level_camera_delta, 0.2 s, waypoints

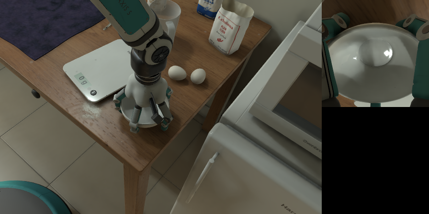R 17 643 423, 0 100 0, -78 0 63, 107, tips 0 -68 146, 54 -18 146, 34 47 146, -33 47 146, -54 -17 146. Camera 664, 8 82 56, 100 -9 0

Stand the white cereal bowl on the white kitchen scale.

R500491501500500500485t500511500i486505499m491487499r508487499l515505499
